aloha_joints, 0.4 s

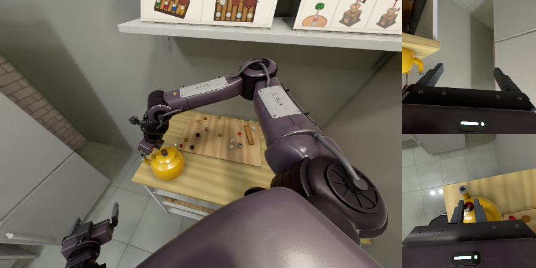R joints 98 35 -106 104 -55 -10 -58, 542 -57 151, 35 25 -90, 58 -82 0, 20. L joints -42 10 -3 132 0 -28 0, 427 202 85, 88 -9 -47, 16 98 9, 110. Torso joints 799. Base. Head -35 48. Camera 119 -45 649, 55 -38 -74, -57 -82 0
[-0.735, 0.176, -0.053, 2.310, 0.001, -0.485, 0.001, 1.00, 1.716, 0.615, -1.856, 1.814, -0.968, -0.178, -1.016, 0.18, 0.799, 0.000, 0.000, 0.000, -0.612, 0.837]

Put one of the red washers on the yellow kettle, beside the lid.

[-0.739, 0.176, -0.053, 2.313, 0.001, -0.483, 0.000, 1.00, 1.638, 0.604, -1.894, 1.781, -0.890, -0.240, -1.061, 0.14, 0.799, 0.000, 0.000, 0.000, -0.610, 0.837]
